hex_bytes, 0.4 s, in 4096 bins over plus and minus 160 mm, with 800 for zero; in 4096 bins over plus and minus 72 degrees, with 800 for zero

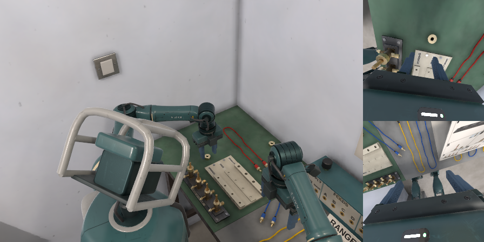R 200 829 594, 0 100 0, 39 0 -92, 110. L 27 1021 1014, 0 100 -1, 88 0 47, 44. Base. Camera 1096, -5 64 77, 100 8 0

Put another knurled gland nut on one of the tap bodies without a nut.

80080080080080080000098F8D59918028006BE98A800800800
